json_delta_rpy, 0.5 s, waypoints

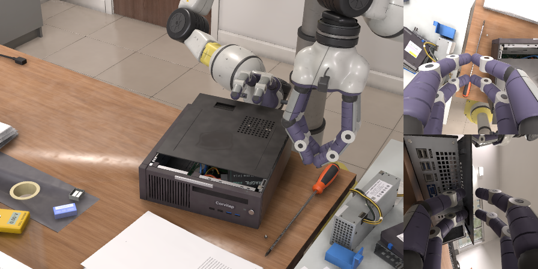R 725 176 100, 90 25 37, -35 -12 93, 21, tips 29 -23 234, 29 23 234, -29 23 234, -29 -20 233. L 908 476 184, 17 5 -98, 29 -96 0, 0, tips 29 12 234, 29 -10 234, -29 -13 234, -29 10 234. Camera 1924 924 930, -67 -50 -55, -61 79 2

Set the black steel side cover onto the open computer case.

{"right": {"position": {"x": -9.9, "y": -3.9, "z": -4.3}, "rotation": {"roll": 0.2, "pitch": -0.5, "yaw": -0.1}, "grip": 0.13, "thumb": {"thumb_x": 0.0, "thumb_y": -2.3, "thumb_z": 0.6}, "index": {"index_x": 0.0, "index_y": 3.5, "index_z": 0.1}, "middle": {"middle_x": 0.0, "middle_y": 3.0, "middle_z": 0.0}, "ring": {"ring_x": 0.0, "ring_y": -23.8, "ring_z": 1.8}}, "left": {"position": {"x": 0.3, "y": 0.4, "z": -0.6}, "thumb": {"thumb_x": 0.0, "thumb_y": -1.8, "thumb_z": -1.0}, "index": {"index_x": 0.0, "index_y": 2.6, "index_z": -1.0}, "middle": {"middle_x": 0.0, "middle_y": 3.7, "middle_z": -1.6}, "ring": {"ring_x": 0.0, "ring_y": -2.8, "ring_z": -1.1}}}
